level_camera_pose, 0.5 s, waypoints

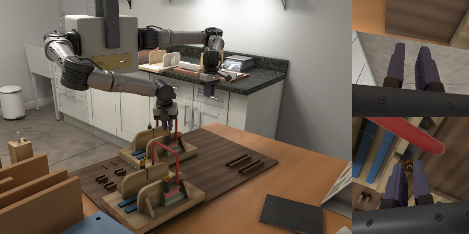R -20 519 1234, 14 97 20, 98 -11 -15, 12. L 176 448 1498, 0 100 0, -75 0 -67, 18. Base. Camera 698, 1 36 93, 100 -3 0
R495630559514597520598489485012 L544612624500600500425500433018 B500500500

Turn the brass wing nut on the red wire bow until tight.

R495633559514597520590480539012
